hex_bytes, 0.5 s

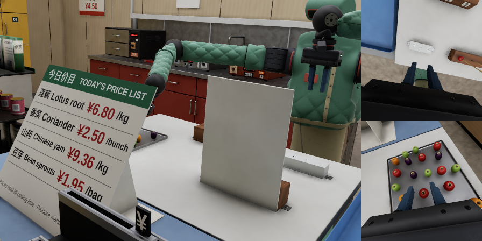R -195 412 1332, -49 71 -51, -72 0 69, 41. L 447 186 1101, 0 100 0, -78 0 63, 28. Base. Camera 476, 1 28 96, 100 -5 0

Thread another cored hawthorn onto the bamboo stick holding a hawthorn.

7767F7881800800800A0E800800800800800800BF8800800800
